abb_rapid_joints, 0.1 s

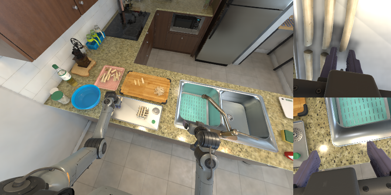R joints -14 5 -5 131 1 -87 5, 428 -231 1161, 50 0 -87, 0 -100 0, 94. L joints 15 4 15 67 0 -82 -15, 496 366 934, 0 0 -100, 0 -100 0, 22. Torso joints 781. Base. Head 15 63. Camera 221 16 1814, 44 12 -89, 26 -97 0
T_ROB_R: MoveAbsJ [-13.7,4.5,-4.8,130.8,1.3,-87.0,5.1], vmax, fine, tool0;
T_ROB_R: g_MoveTo 94.0;
T_ROB_L: MoveAbsJ [14.8,3.8,14.5,66.6,-0.3,-82.1,-14.5], vmax, fine, tool0;
T_ROB_L: g_MoveTo 21.9;
Set_torso [780.7];
Set_base [0.0,0.0,0.0];
Set_head [14.9,62.9];

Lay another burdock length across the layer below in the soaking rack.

T_ROB_L: MoveAbsJ [15.0,3.8,14.4,65.7,-0.3,-81.2,-14.5], vmax, fine, tool0;
Set_base [0.0,0.1,0.0];
